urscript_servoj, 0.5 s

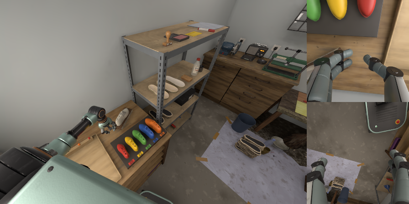R joints -45 8 132 0 -86 -75, 182 -280 937, 1 -10 -100, 15 98 -10, 126, tips 0 -75 146, 12 74 147, -12 74 147. L joints -5 43 88 45 -80 -28, 407 478 940, 7 -3 -100, -89 44 -8, 22, tips 0 20 146, 12 -19 147, -12 -19 147. Torso joints 917. Base. Camera 127 30 1680, 65 24 -72, 35 -94 0
servoj([-0.7851, 0.1477, 2.2954, 0.0052, -1.5051, -1.3173]) # right
rq_move(0) # right
set_thumb([0.000, -0.075, 0.146]) # right
set_index([0.012, 0.074, 0.147]) # right
set_middle([-0.012, 0.074, 0.147]) # right
servoj([-0.0891, 0.7565, 1.5398, 0.7923, -1.3894, -0.4864]) # left
rq_move(210) # left
set_thumb([0.000, 0.020, 0.146]) # left
set_index([0.012, -0.019, 0.147]) # left
set_middle([-0.012, -0.019, 0.147]) # left
set_torso([0.917])
set_base([0.000, 0.000, 0.0000])

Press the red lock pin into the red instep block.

servoj([-0.7848, 0.1471, 2.2950, 0.0043, -1.5052, -1.3177]) # right
servoj([-0.2901, 1.0347, 1.3179, 1.1719, -1.1005, -0.7290]) # left
set_thumb([0.000, 0.021, 0.146]) # left
set_middle([-0.012, -0.020, 0.147]) # left
set_base([0.000, 0.000, 0.0001])
